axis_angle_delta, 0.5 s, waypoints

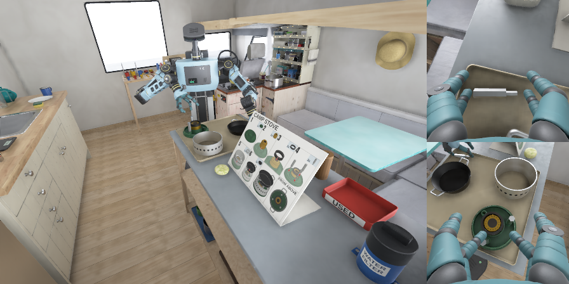R 472 -61 176, 45 45 -77, 71 -71 0, 112, tips 19 -67 131, 19 67 131, -19 28 131, -19 -28 132. L 639 377 34, 45 33 -83, 60 -80 0, 95, tips 19 55 131, 19 -56 131, -19 -55 132, -19 55 131. Base. Camera 1708 84 637, -86 0 -51, 4 100 -6

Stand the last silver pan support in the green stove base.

right thumb: 0.0 0.1 0.0; index: 0.0 0.0 0.0; middle: 0.0 0.1 0.1; ring: 0.0 0.0 0.0
left position: -0.1 -0.1 -0.6; gripper: 9.4; thumb: 0.0 0.0 0.0; index: 0.0 0.0 0.0; middle: 0.0 0.0 -0.1; ring: 0.0 0.0 0.0
base: 0.0 0.0 0.0
